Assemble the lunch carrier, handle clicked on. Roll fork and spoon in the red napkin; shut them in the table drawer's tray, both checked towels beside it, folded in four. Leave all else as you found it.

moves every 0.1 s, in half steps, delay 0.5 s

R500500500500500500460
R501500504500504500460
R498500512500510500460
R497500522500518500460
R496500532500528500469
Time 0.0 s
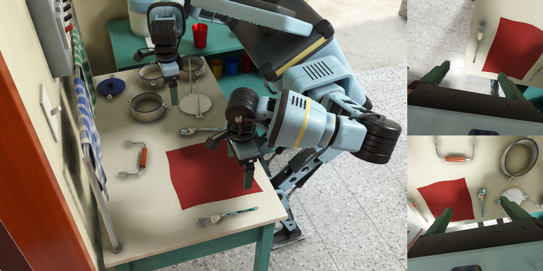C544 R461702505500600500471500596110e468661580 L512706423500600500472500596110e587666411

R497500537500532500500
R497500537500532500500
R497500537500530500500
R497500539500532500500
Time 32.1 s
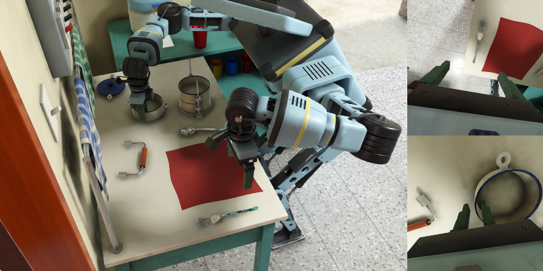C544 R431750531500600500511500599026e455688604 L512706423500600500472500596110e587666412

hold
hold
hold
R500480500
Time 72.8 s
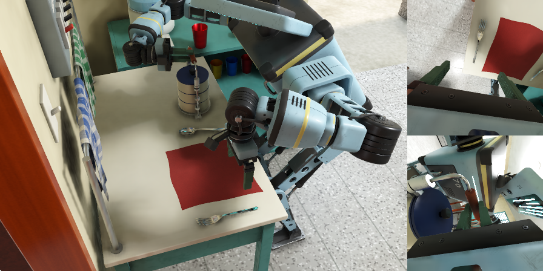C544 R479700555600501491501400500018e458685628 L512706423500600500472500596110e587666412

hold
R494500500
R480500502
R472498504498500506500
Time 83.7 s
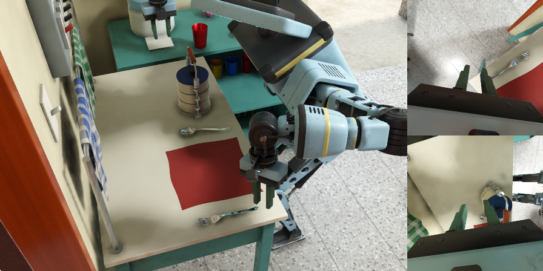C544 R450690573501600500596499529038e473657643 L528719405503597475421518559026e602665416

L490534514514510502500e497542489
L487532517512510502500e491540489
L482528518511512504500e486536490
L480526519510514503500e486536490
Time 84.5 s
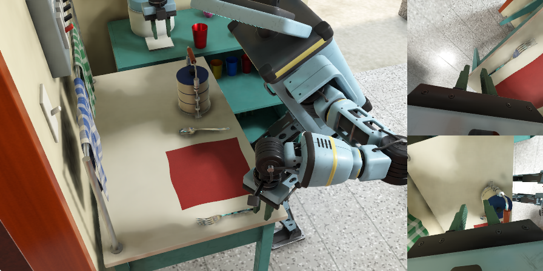C544 R450691573501600500596499529038e473657643 L527735408497600496427501568026e606685412

L475512520504514501500e476514490
L476510518502516501500e476512490
L478508518502516501500e475510492
L478506516502514501500
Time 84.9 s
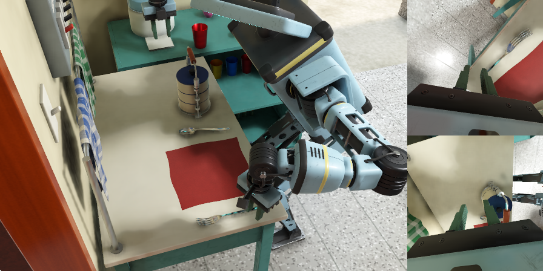C544 R450691573501600500596499529038e473657643 L522739413495600503435495575026e602692410

L481504515500514500500
L481502515500514500500
L481500513500512500500e478500495
L483500509498512499500e476498495
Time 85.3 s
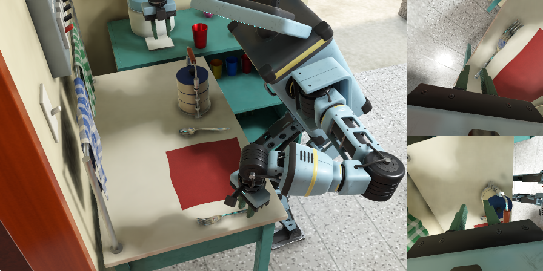C544 R450691573501600500596499529038e473658643 L517742417496600506444492582026e597695408

Re501498502 L485500508496512499500e480490496
Re501500502 L487498509496510499500e482490497
Re502500501 L488496507496510499500e482488497
L490496505496510499500
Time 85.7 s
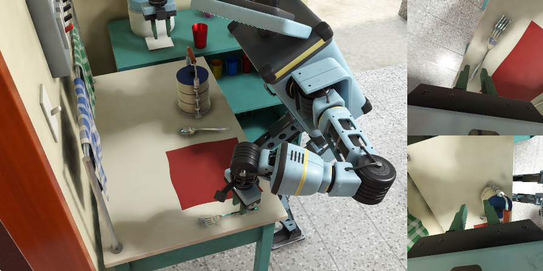C544 R450690573501600500596499529038e473658643 L513743420496600507452492588026e592696407

L491496503498508499500
L493498504499508498500
L493498502496508499500
Re500502500 L493496502496506499500e492488500
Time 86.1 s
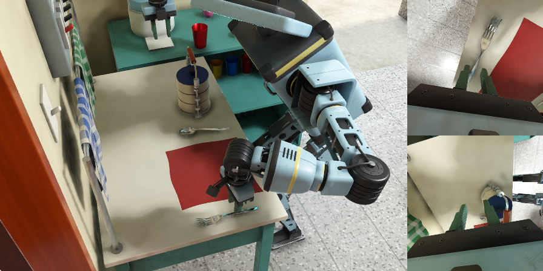C544 R450691573501600500596499529038e473657643 L510742422497600505460494591026e587695406

L496496501498504499500e493486502
L496496501498504499500
L498498501
L496498499498502499500
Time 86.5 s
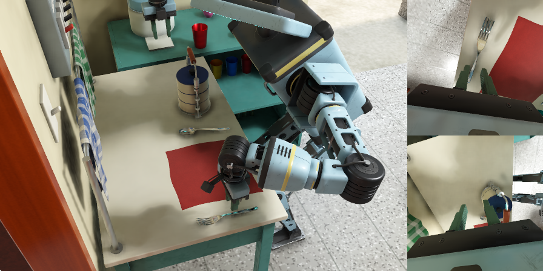C544 R450690573501600500596499529038e473657643 L508742423499600503466497594026e584694406

L498498499498502499500
L500498500498502499500
L500500500
hold
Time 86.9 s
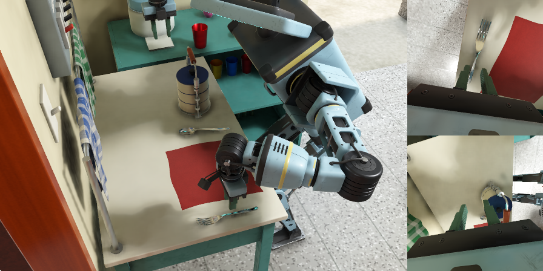C544 R450690573501600500596499529038e473657643 L507741423500600501469499595026e582692406

hold
hold
L500510500500500500494
L500520500
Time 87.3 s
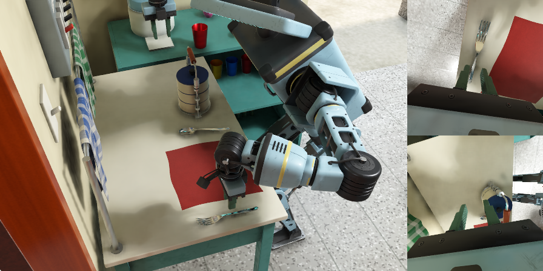C544 R450690573501600500596499529038e473657643 L506741423500600500470500596026e581691405

L500534500
L500542500
L500546500
L501544502
L502536501
